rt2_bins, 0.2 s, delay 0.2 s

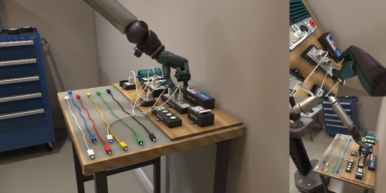R 713 -79 897, 0 -50 -87, 100 0 1, 11, tips 16 28 125, 15 65 126, 7 43 74, -10 41 66, -21 39 59. Base. Camera 265 -842 1190, 36 87 -34, 92 -39 -2

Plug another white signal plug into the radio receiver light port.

0 128 128 128 128 128 128 227 128 128 128 128 128 128 128 128 128 128 128 128 128 128 128 128 128 128
